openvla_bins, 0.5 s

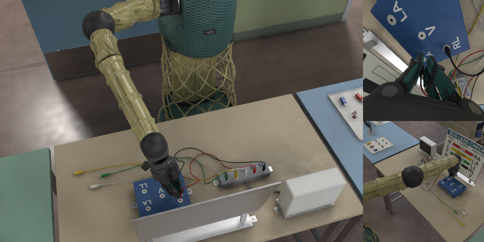R -24 246 1320, 27 72 63, 57 -65 50, 11. Camera 1275, -3 -64 -77

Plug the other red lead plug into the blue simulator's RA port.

128 130 131 127 129 127 1
